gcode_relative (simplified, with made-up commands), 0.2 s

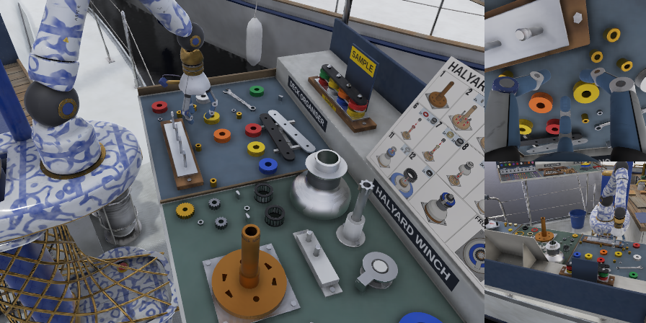R 426 112 912, -1 0 -100, 77 64 -1, 48, tips 0 -32 146, 28 16 146, -28 16 146. Base. Camera 168 -842 1577, 30 69 -66, 92 -39 1

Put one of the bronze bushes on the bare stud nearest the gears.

G91 G1 X-2.6 Y10.0 Z0.5 A0.8 B-0.3 C14.2 S48.1
